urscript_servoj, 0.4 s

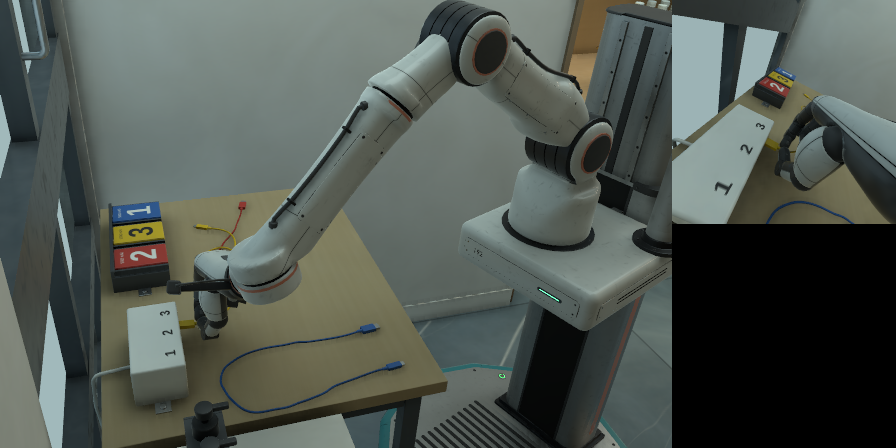R joints 5 48 88 -76 74 124, 672 -234 34, 15 -22 -96, -36 -92 16, 0, tips 23 58 156, 27 74 157, 10 64 89, -15 61 79, -31 59 72. Torso joints 526. Base. Camera 1056 572 773, -55 -66 -52, -78 62 4
servoj([0.0794, 0.8310, 1.5329, -1.3330, 1.2963, 2.1700])
rq_move(255)
set_thumb([0.023, 0.058, 0.156])
set_index([0.027, 0.074, 0.157])
set_middle([0.010, 0.064, 0.089])
set_ring([-0.015, 0.061, 0.079])
set_little([-0.031, 0.059, 0.072])
set_torso([0.526])
set_base([0.000, 0.000, 0.0000])

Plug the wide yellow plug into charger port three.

servoj([0.0781, 0.8150, 1.5422, -1.3320, 1.3018, 2.1665])
rq_move(251)
set_thumb([0.025, 0.048, 0.155])
set_index([0.026, 0.085, 0.157])
set_middle([0.009, 0.062, 0.100])
set_ring([-0.015, 0.058, 0.089])
set_little([-0.030, 0.055, 0.083])
set_base([0.000, 0.000, -0.0002])
